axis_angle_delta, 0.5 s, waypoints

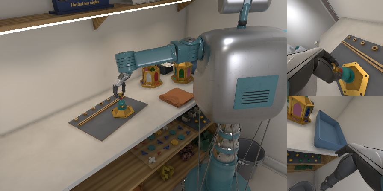R 399 -253 142, 0 0 -100, 100 0 0, 96, tips 15 -12 123, 21 106 124, 4 106 125. L 208 601 130, 1 1 -100, 72 -70 0, 23, tips 15 -28 124, 21 -66 125, 4 -66 125. Base. Camera -878 512 733, 87 -4 -50, -8 -100 -6

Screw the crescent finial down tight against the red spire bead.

right position: 0.0 0.0 0.0
left position: -0.1 -0.1 -0.1; rotation: -0.02 0.03 1.00 15.8; gripper: 2.3; thumb: 0.0 0.0 0.0; index: 0.0 0.1 0.0; middle: 0.0 0.1 0.0
base: 0.0 0.0 0.0
